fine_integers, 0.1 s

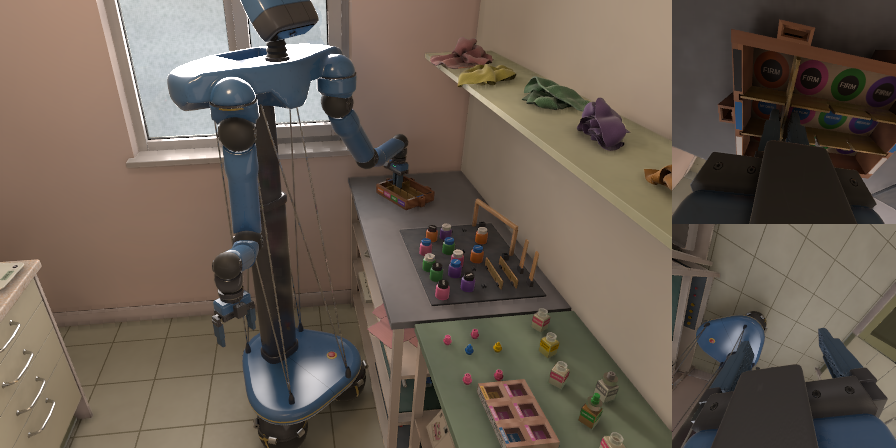R 336 -471 982, 5 -5 -100, 0 -100 5, 94. L -32 742 905, -1 0 -100, 98 -22 -1, 15. Base. Camera 1295 -1013 1947, -61 61 -50, 71 70 -2
33581,-47054,98204,30923,4,792,9400,-3220,74215,90461,-24529,-19578,104,1489,0,0,0

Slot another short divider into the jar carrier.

33590,-47064,98181,30926,4,789,9400,-3213,74223,91134,-24529,-19576,104,1489,8,3,-2
